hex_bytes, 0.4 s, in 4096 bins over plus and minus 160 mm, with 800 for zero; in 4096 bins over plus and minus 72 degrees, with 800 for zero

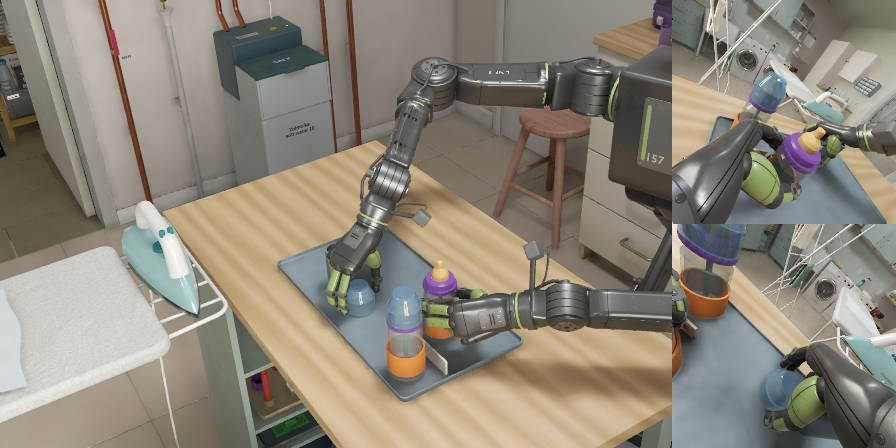R -30 924 1190, 0 100 -1, -76 -1 -65, 69, tips 15 5 125, 24 89 125, 7 89 126, -10 40 66, -21 39 59. L 110 878 1103, -52 34 79, 84 0 55, 48, tips 15 -12 124, 23 -75 126, 7 -76 126, -10 -43 56, -22 -42 51. Base. Camera 1774, -4 54 84, 100 8 0

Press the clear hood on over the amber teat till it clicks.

7F580E8098008008006777FF83E7FF7FD78C800800795801800800800800800800800800800800800800A59800800800800800800800800800800800800800800800800800800
